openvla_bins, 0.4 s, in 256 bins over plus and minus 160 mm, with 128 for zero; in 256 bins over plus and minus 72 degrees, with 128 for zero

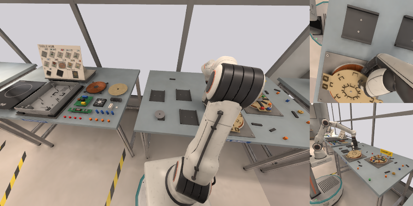R 462 29 730, 76 65 6, -42 42 80, 0, tips 23 73 171, 29 93 177, 6 92 177, -17 91 172, -39 95 155. Base. Head -8 47. Camera 631, 0 -68 -73

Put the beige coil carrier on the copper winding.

127 129 130 129 125 130 0 127 115 134 128 139 131 128 131 130 128 130 129 128 128 128 128 128 128 128 128
